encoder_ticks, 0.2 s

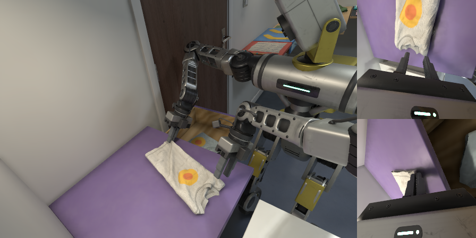R joints 64 99 -87 140 -139 54 -23, 359 -364 162, 58 -8 -81, -81 11 -58, 3. L joints 102 2 -104 115 64 -82 20, 375 -65 206, 52 -7 -85, -84 11 -53, 36. Torso joints 337. Base. Camera 683 194 719, -46 -67 -58, -75 64 -15
2775,3174,1063,3636,467,2660,1786,3,3208,2076,863,3356,2775,1119,2276,36,337,0,0,2048

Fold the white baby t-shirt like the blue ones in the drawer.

2775,3175,1063,3636,466,2659,1787,0,3207,2087,900,3319,2857,1119,2228,44,337,0,0,2048
